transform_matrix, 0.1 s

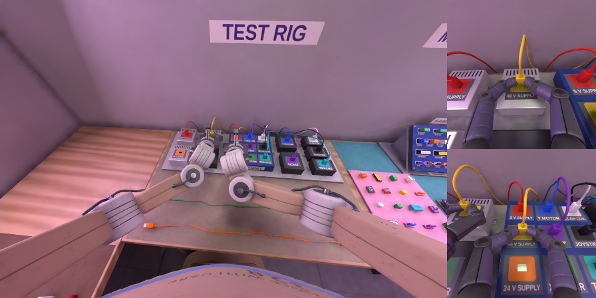R 556 -55 870, 84 -10 -53, -12 -99 1, 8, tips 0 -11 144, 0 14 146. L 619 55 869, 91 -7 -41, -7 -100 0, 8, tips 0 12 144, 0 -13 145. Base. Head 0 48. Camera 98 0 1350, 67 0 -74, 0 -100 0
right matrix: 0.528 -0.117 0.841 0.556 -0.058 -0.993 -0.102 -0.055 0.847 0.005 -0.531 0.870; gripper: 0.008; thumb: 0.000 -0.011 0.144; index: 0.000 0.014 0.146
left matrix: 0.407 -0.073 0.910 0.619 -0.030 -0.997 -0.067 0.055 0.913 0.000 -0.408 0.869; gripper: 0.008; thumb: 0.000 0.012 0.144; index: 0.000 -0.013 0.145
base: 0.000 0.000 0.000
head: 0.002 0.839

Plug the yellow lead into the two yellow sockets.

right matrix: 0.502 -0.116 0.857 0.555 -0.050 -0.993 -0.105 -0.056 0.863 0.010 -0.505 0.866; gripper: 0.000; thumb: 0.000 0.023 0.119; index: 0.000 -0.038 0.101
left matrix: 0.380 -0.073 0.922 0.619 -0.031 -0.997 -0.066 0.056 0.924 -0.004 -0.381 0.862; gripper: 0.000; thumb: 0.000 -0.024 0.119; index: 0.000 0.037 0.103
